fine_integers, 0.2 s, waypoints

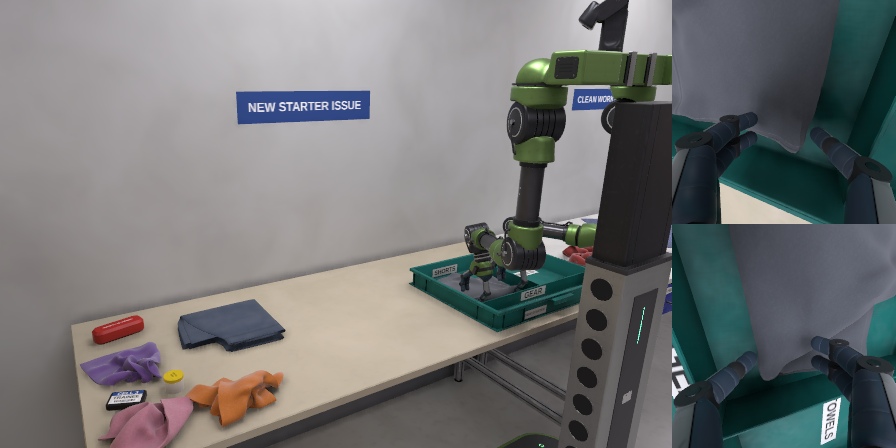R 377 -125 53, 29 0 -96, 96 1 29, 59, tips 0 -39 146, 12 37 147, -12 37 147. L 376 80 53, 29 0 -96, -96 -1 -29, 58, tips 0 38 146, 12 -37 147, -12 -37 147. Base. Camera -803 1399 815, 82 -50 -28, -52 -85 0
37683,-12484,5316,20538,20688,3084,5900,0,-3866,14561,1151,3738,14677,-1152,3750,14663,37618,7977,5349,-20705,20512,-3097,5759,0,3783,14602,1152,-3682,14700,-1152,-3690,14674,0,0,0

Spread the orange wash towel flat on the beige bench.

37591,-12479,7375,20669,20819,2914,6182,0,-4019,14569,1152,3899,14677,-1151,3911,14663,37525,7976,7375,-20797,20615,-2891,6226,0,3957,14603,1151,-3865,14701,-1151,-3861,14675,-1,-32,0
